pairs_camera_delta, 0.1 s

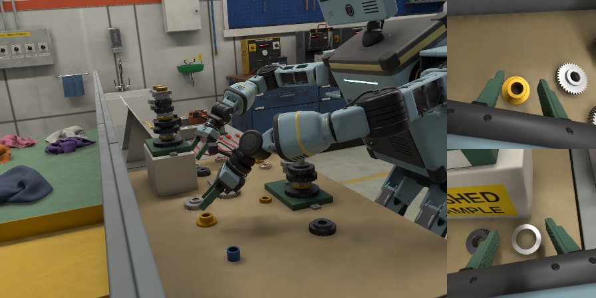R -118 21 1560, -55 82 -15, -51 -18 84, 74. L -49 140 1072, -64 72 27, 10 -27 96, 54. Base. Camera 475, -8 -96 -26

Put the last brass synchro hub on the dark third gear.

R: position x=+0 y=+0 z=+0 | L: position x=+2 y=+15 z=+3 rotation rx=+0.1 ry=+0.2 rz=+0.0 grip=+1
